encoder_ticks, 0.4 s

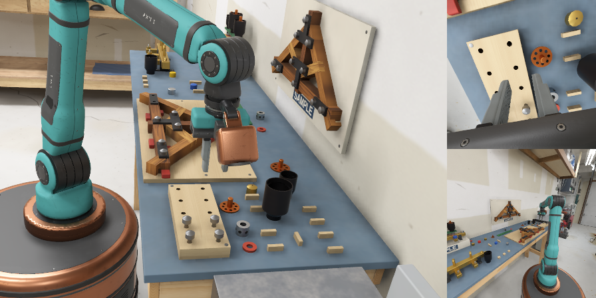R joints 68 5 98 0 78 35, 307 -593 109, 0 1 -100, 98 -22 0, 30. Base. Camera -62 -1352 560, 41 80 -44, 91 -40 10
2817,2104,3158,2053,2934,2444,30,0,0,2048

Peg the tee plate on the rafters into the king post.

2872,2184,3096,2050,2913,2391,30,0,0,2048
